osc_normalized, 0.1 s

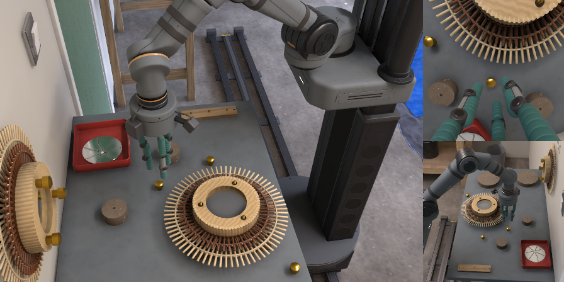R 548 266 98, 0 0 -100, -22 98 0, 36. Camera 544 1011 886, -12 -71 -69, -99 16 0

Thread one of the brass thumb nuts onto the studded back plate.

[0.007, -0.016, -0.086, 0.000, 0.000, 0.000, 0.43]
